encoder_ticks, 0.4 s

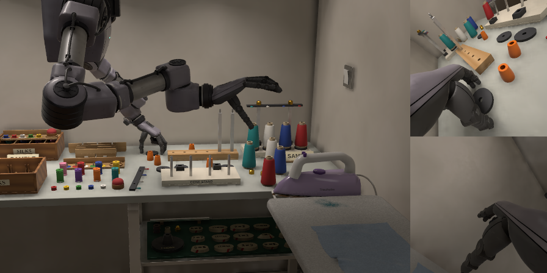R joints -15 57 134 154 44 -111, 506 -353 419, 80 -19 -57, 58 4 81, 96, tips 15 -12 123, 26 105 124, 5 106 125, -16 106 122, -40 102 103. L joints -27 53 63 122 -32 -86, 212 605 16, 1 -1 -100, -97 26 -1, 79, tips 15 0 124, 25 -94 126, 5 -94 125, -11 -40 66, -27 -38 59. Torso joints 714. Base. Camera 213 -1674 704, 10 96 -26, 99 -10 1
1879,2696,3574,3795,2550,781,96,15,-12,123,26,105,124,5,106,125,-16,106,122,-40,102,103,1744,2646,2760,3439,1686,1071,79,15,0,124,25,-94,126,5,-94,125,-11,-40,66,-27,-38,59,714,0,0,2048

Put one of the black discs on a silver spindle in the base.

1879,2699,3574,3795,2551,783,96,15,-12,123,26,105,124,5,106,125,-16,106,122,-40,102,103,1755,2637,2750,3428,1682,1070,61,15,-4,124,25,-90,126,5,-89,125,-11,-40,66,-27,-38,59,714,0,0,2048
